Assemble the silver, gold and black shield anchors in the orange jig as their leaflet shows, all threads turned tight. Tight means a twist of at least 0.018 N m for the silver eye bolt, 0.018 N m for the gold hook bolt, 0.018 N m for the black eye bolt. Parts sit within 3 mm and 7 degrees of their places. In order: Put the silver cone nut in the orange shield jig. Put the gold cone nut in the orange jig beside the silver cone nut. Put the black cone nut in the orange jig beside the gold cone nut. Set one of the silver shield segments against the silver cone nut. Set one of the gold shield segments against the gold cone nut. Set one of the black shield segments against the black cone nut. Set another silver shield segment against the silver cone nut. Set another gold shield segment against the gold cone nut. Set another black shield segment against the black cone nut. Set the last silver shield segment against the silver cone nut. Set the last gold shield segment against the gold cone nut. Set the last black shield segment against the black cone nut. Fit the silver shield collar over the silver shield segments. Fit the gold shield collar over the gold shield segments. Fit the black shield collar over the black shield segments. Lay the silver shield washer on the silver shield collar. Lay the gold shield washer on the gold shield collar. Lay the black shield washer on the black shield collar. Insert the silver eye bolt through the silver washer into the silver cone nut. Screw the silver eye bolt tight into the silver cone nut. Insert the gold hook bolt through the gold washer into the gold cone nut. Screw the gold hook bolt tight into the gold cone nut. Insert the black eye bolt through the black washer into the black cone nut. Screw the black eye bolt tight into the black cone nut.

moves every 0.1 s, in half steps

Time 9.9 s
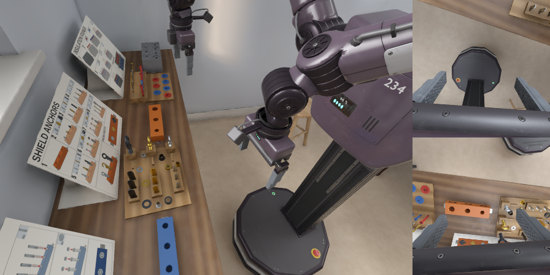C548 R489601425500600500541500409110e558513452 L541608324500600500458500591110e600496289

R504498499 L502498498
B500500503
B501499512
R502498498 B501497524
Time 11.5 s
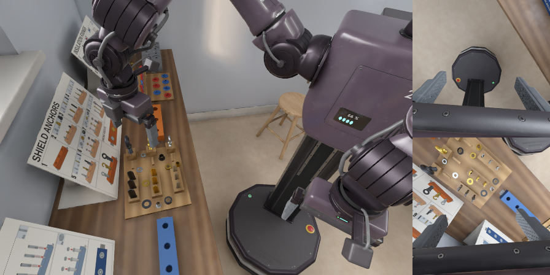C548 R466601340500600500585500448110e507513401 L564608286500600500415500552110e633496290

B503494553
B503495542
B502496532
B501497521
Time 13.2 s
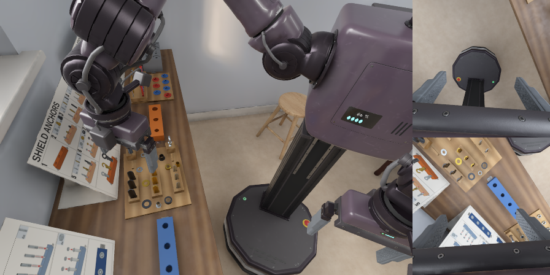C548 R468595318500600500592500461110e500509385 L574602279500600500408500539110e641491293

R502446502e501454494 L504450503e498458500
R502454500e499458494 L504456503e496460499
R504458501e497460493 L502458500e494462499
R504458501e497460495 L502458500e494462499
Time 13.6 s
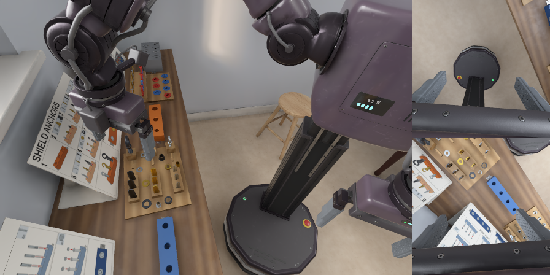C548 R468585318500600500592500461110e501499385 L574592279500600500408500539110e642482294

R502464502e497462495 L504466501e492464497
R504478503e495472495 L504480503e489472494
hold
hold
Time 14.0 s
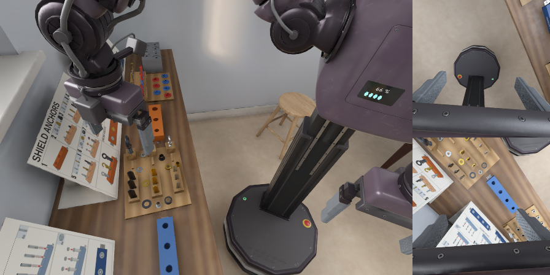C548 R468581318500600500592500461110e500493385 L574588279500600500408500539110e640475293

hold
hold
L504496501
R504502503
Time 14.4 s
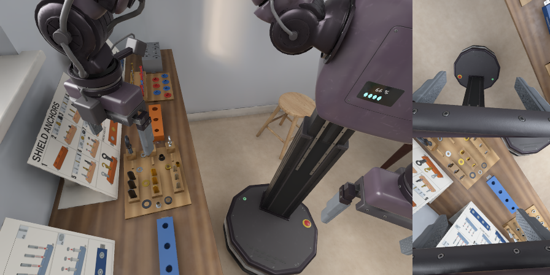C548 R468581318500600500592500461110e500493385 L574588279500600500408500539110e641476293

R503512505
R505534507
R506562511
R510584516
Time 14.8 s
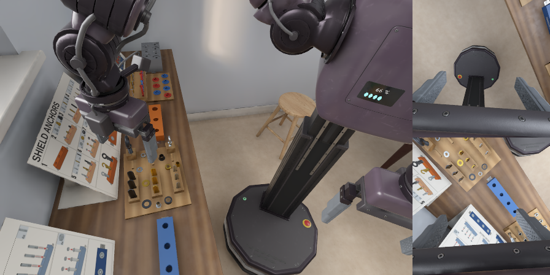C548 R469592320500600500592500461110e497497386 L574588279500600500408500539110e641476293

R509596520
R511600520
R511600518e473544494
R511600520e475544490
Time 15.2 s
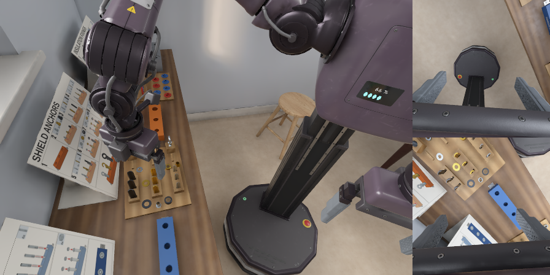C548 R470611323501600501592500461110e491507386 L574588279500600500408500539110e641475293

R511598522e477546492
R513588522
R513576522
R509554520e487542508
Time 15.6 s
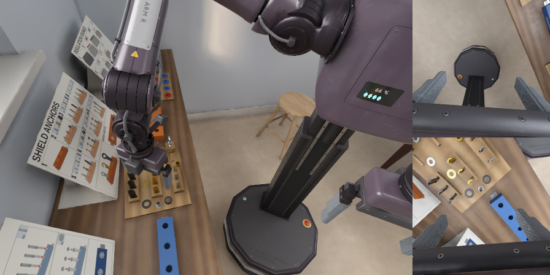C548 R472633328501600501592500461110e487517385 L574588279500600500408500539110e641476293

R504522511e491542519
Re494542523
Re496544524
R504498503500500502460e498544524
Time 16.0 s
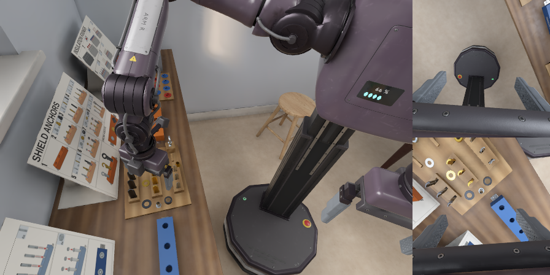C548 R472635328500600500592500461110e486525390 L574588279500600500408500539110e641475293

R504516503500500502460e496552514
R506544503500500500460e494572511
R503562507500500500460
R501566506500500500460e509612522
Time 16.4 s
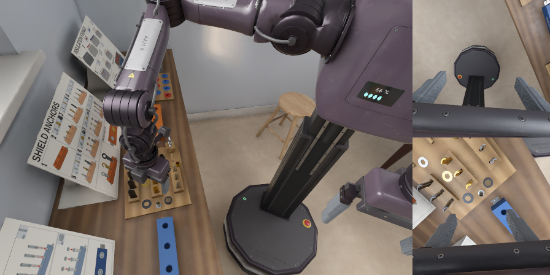C548 R472645329500600500592500461072e485540394 L574588279500600500408500539110e641476293

R503568507500500500460e513602510
R506568501500500502460
R506568501500500502460
R504566501500500500465
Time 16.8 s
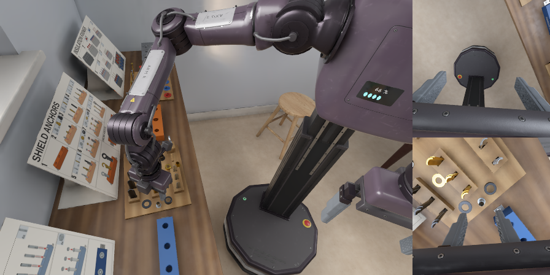C548 R473661329500600500592500461038e488559395 L574588279500600500408500539110e641476293

R502558500
R502550502
R502534502500500502500
R504518503
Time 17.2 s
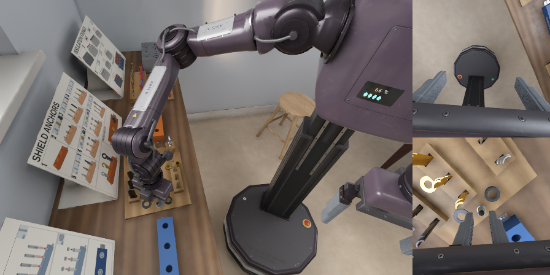C548 R473671329500600500592500461024e490568393 L574588279500600500408500539110e641476293

R502504500
hold
hold
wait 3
R504496503
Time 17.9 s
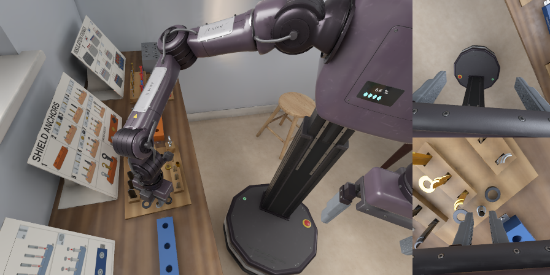C548 R473671329500600500592500461024e490569393 L574588279500600500408500539110e641476293

hold
R504496503
hold
hold
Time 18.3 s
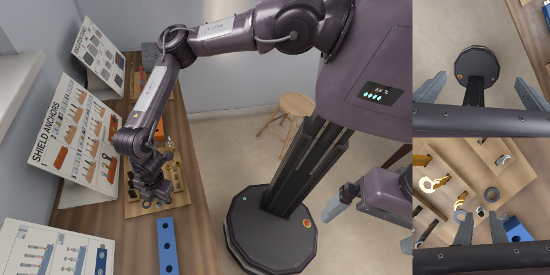C548 R473671329500600500592500461024e490568393 L574588279500600500408500539110e641476293

R502504500
R502510500
R502516500
R502518500
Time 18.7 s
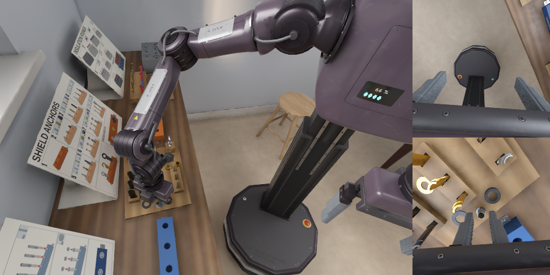C548 R473673329500600500592500461024e491570393 L574588279500600500408500539110e641476293

R502514500
R502506500
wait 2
R504498503500500500476
hold
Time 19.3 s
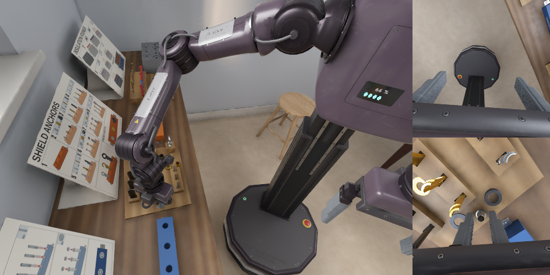C548 R473676329500600500592500461024e492572392 L574588279500600500408500539110e641476293

hold
hold
hold
hold
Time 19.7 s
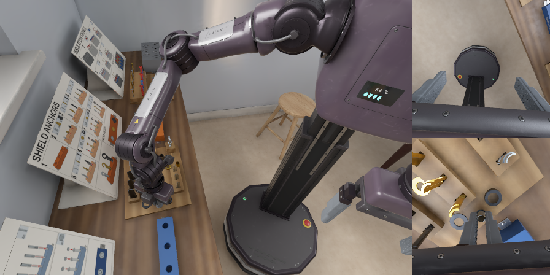C548 R473676329500600500592500461012e492572392 L574588279500600500408500539110e641476293

hold
R502494500
R502486500
R502470502
R501454504
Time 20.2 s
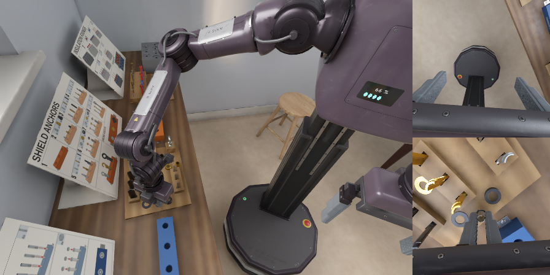C548 R473673329500600500592500461012e491570393 L574588279500600500408500539110e641476293

R500436510
R499426522
R496438536
R497454542500500500500
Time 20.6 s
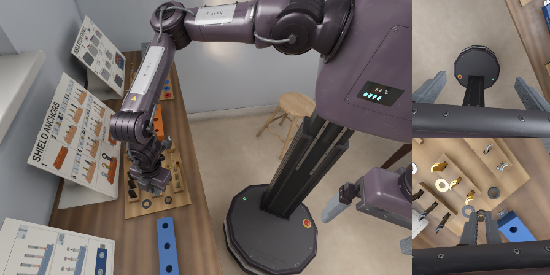C548 R472659333500600500592500461012e487553396 L574588279500600500408500539110e641476293

R496462548e483350467
R493468568e498352461
R488470589
R488474601
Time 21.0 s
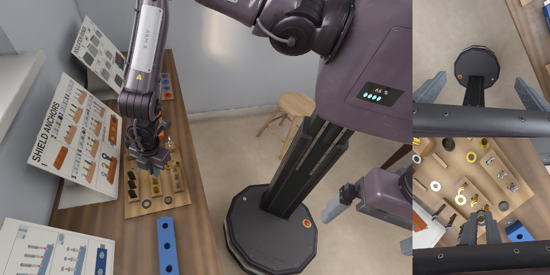C548 R470653345500600501592500461012e486522389 L574588278500600500408500539110e641476293

R486476603
R486478601
R486478601
R488480599
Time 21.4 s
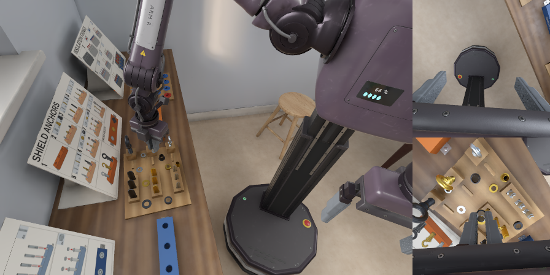C548 R467648367500600500592500461012e491508389 L574588279500600500408500539110e641476293

R488484599
R488496599e502496500
R487510597
R488530591
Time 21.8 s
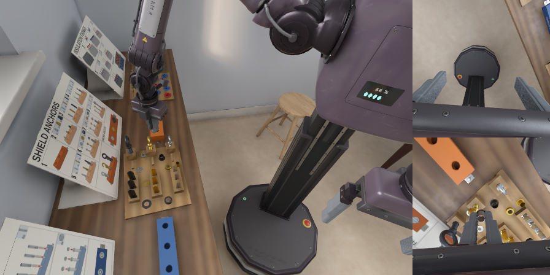C548 R463647391500600500592500461012e492506390 L574588279500600500408500539110e641476293

R489548581
R492558576
R493562570
R495556554
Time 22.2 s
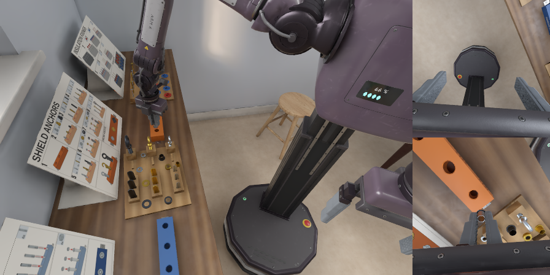C548 R460660408501600500592499461012e488519394 L574588279500600500408500539110e641476293

R496544536
R499526518
R501510506
R502500502
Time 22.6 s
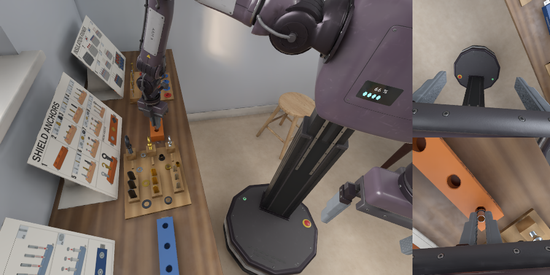C548 R460667413500600500592500461012e487527396 L574588279500600500408500539110e641476293

hold
hold
hold
R502500500
hold
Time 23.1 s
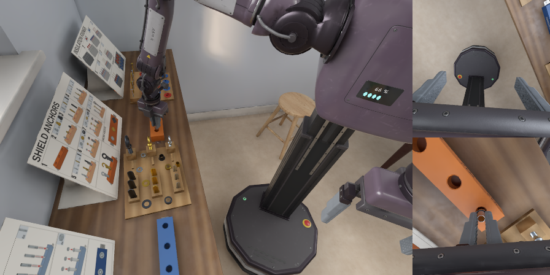C548 R460667413500600500592500461012e487527396 L574588279500600500408500539110e641476293

R502502498
R500506498
R502512500
R502516500
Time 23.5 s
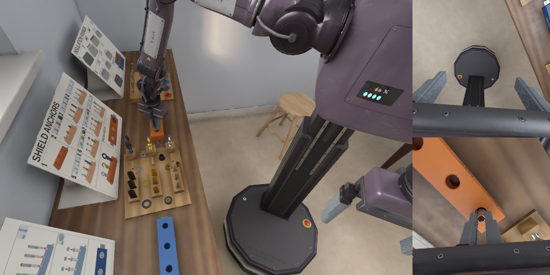C548 R460669413500600500592500461012e487529396 L574588279500600500408500539110e641476293

R502518500
R502516500
R502510502
R502504502
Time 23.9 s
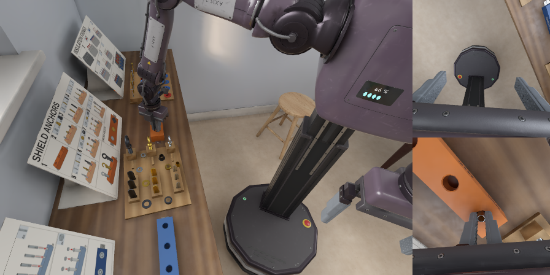C548 R459672413500600500592500461012e487532397 L574588279500600500408500539110e641476293

R504502501
hold
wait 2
R502496500500500500511
hold
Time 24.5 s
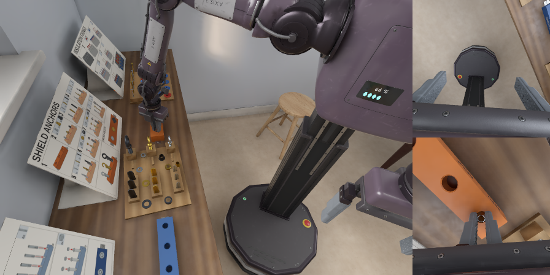C548 R459673413500600500592500461012e487533397 L574588279500600500408500539110e641476293

R502498500
hold
hold
hold
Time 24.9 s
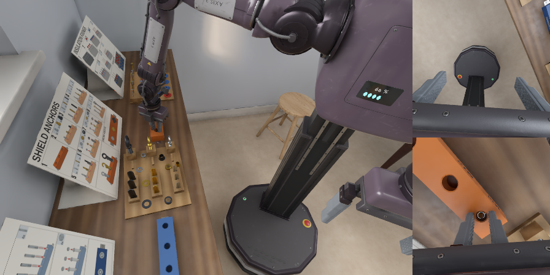C548 R459673413500600500592500461023e487533397 L574588279500600500408500539110e641476293

R502496500
R504492501
R507482495500498500504
R512470488500494500500
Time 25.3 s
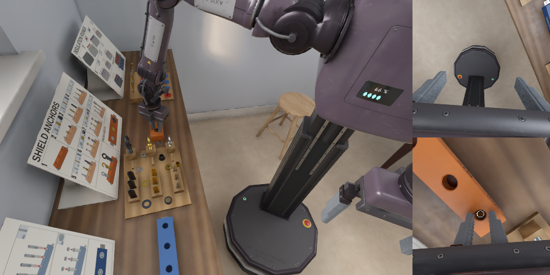C548 R460671412500600500592500461023e487531397 L574588279500600500408500539110e641476293

R521454473500488500500
R529442456500480500500
R537442443500476500500
R545450436500474500500
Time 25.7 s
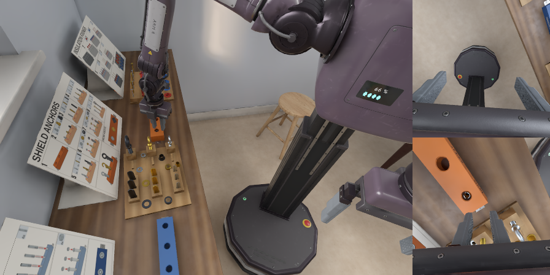C548 R465660403500600500597500474027e489518393 L574588279500600500408500539110e641476293

R546464430498470500500
R548480425498468500500
R550500425500468500500
R550516427500468500500e490516488
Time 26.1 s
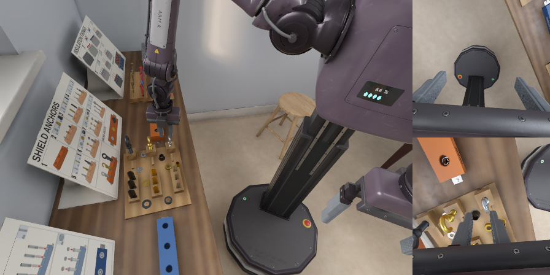C548 R474655389500600500600500495027e490511390 L574588279500600500408500539110e641476293

R545534432500472500500
R540552440500476500500
R532558450500480500500
R523552467500486500500
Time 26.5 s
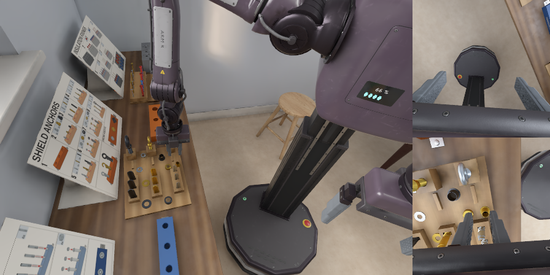C548 R484666373500600500599500517027e487523391 L574588279500600500408500539110e641476293

R515536482500492500500
R509518493
R504506499
hold
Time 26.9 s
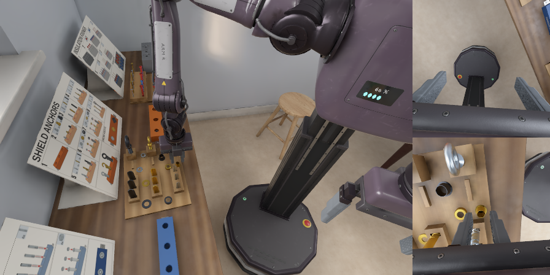C548 R486671371500600500598500520027e486529393 L574588279500600500408500539110e641476293

hold
hold
R502502500
R502508500500498500500
R502514500
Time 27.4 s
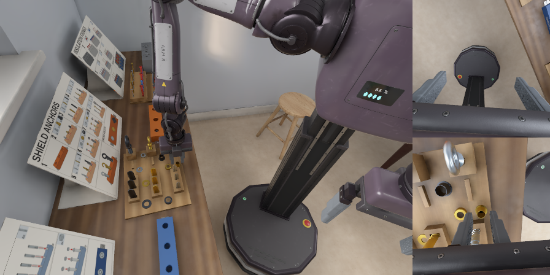C548 R486672371500600500598500521027e486530393 L574588279500600500408500539110e641476293

R502516500
R502512500
R502506500
hold
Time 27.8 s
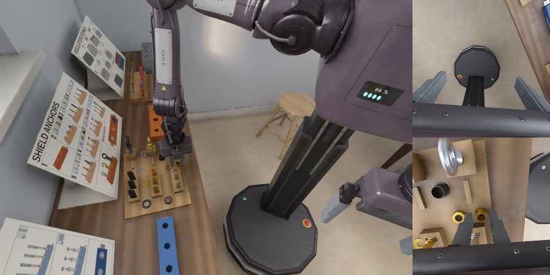C548 R486675371500600500598500521027e486534394 L574588279500600500408500539110e641476293

hold
R502498500500500500473
hold
hold
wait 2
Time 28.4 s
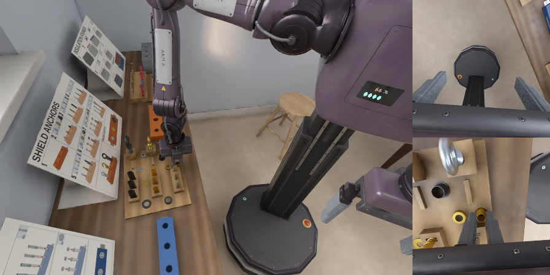C548 R486676371500600500598500521014e486534394 L574588279500600500408500539110e641476293

hold
hold
R502494502
R502488502
R501474504
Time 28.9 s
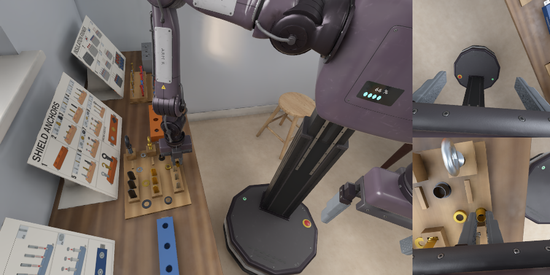C548 R485674371500600500598500521014e486533394 L574588279500600500408500539110e641476293

R499458508
R493440519
R487428532
R483424544
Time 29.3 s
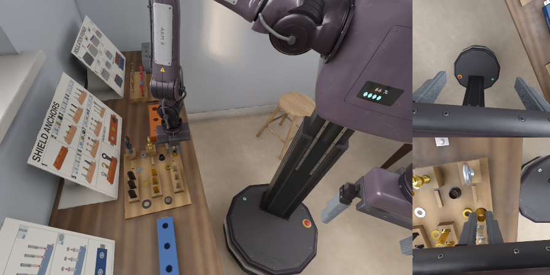C548 R483661376500600500598500521014e487519390 L574588279500600500408500539110e641476293

R477430555
R469450566
R464470575
R460490583
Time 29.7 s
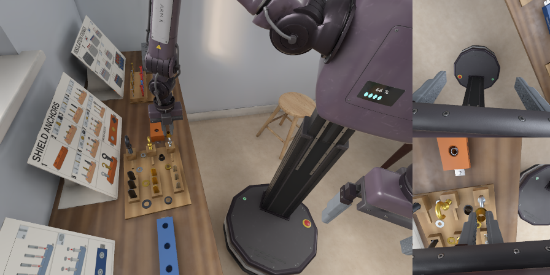C548 R475651391500600500598500521014e491507388 L574588279500600500408500539110e641476293

R460506587
R460518587500500502500
R462526585
R462530583
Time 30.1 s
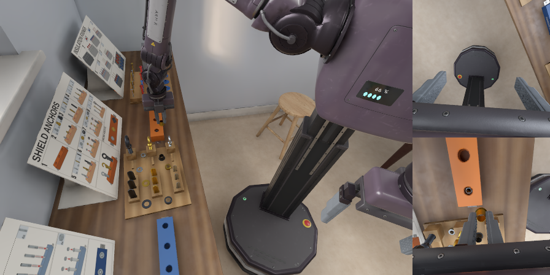C548 R467655407500600500598500521014e489514391 L574588279500600500408500539110e641476293

R463532581
R463532579
R466532576
R472532558
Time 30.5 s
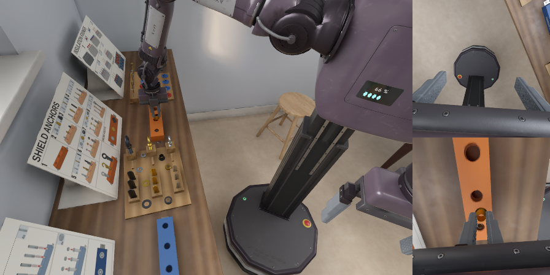C548 R458664426500600500598500521014e487527396 L574588279500600500408500539110e641476293

R484528538
R493518521
R499508508
hold
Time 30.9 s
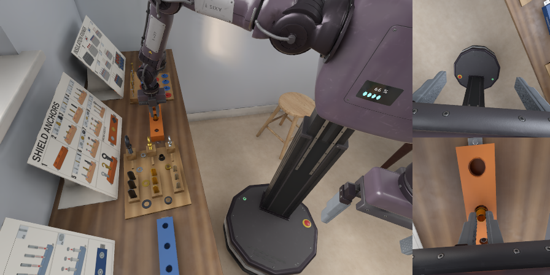C548 R456667430500600500598500521014e487534397 L574588279500600500408500539110e641476293

hold
hold
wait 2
R502502500
R502504498
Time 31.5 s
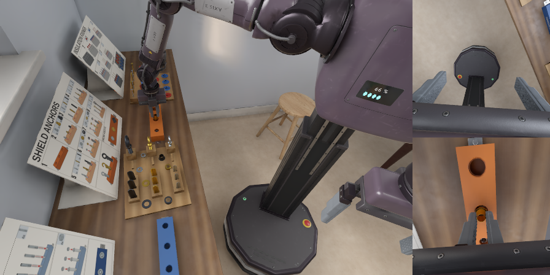C548 R456668430500600500598500521014e487535398 L574588279500600500408500539110e641476293

R502508498
R502512500
R502516500
R502516500
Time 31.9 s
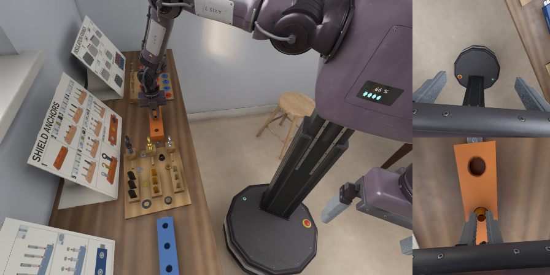C548 R456671430500600500598500521014e487537398 L574588279500600500408500539110e641476293

R502510500
R502504500
hold
hold
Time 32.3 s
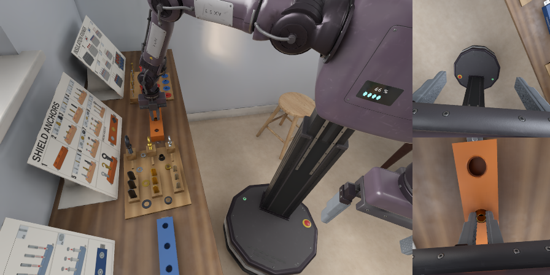C548 R456673430500600500598500521014e487539398 L574588279500600500408500539110e641476293

hold
R502498500500500500511
hold
hold
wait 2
